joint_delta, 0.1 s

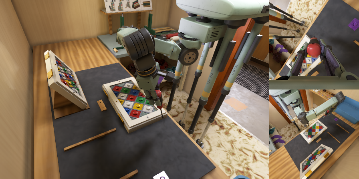R joints 19 107 -76 88 -50 110 -47, 597 241 241, -38 -1 -93, 73 60 -31, 31. Torso joints 617. Base. Camera 887 592 622, -38 -69 -61, -89 46 3

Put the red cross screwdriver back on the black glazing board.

R427490474437497491243491 B500500500
